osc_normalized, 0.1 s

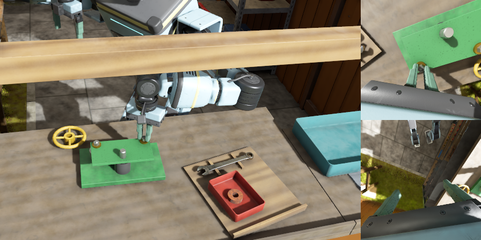R 347 -112 1124, 0 0 -100, 0 100 0, 110. L 442 352 970, 1 0 -100, 34 -94 1, 16. Base. Camera 1189 995 1848, -64 -44 -63, -62 78 10

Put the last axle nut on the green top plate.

[0.000, 0.000, 0.000, 0.000, 0.000, 0.000, -1.00, 0.000, 0.000, 0.000, 0.004, -0.002, -0.343, 1.00, 0.000, 0.000, 0.000]
